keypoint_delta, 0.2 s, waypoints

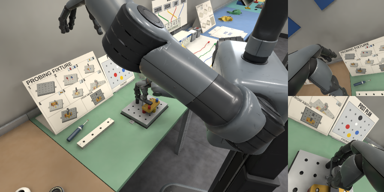R 14 686 846, -1 100 0, -57 0 82, 42, tips 17 17 123, 26 76 125, 6 76 125, -13 40 66. L -203 250 679, 0 100 0, 98 0 -22, 96, tips 17 13 122, 29 -106 123, 6 -107 125, -18 -107 121. Base. Camera 783, 3 63 78, 100 -4 0

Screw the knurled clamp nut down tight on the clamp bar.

R503500501507500510502501494t500500500i500500500m500500500r500500500 L500500500 B500500500
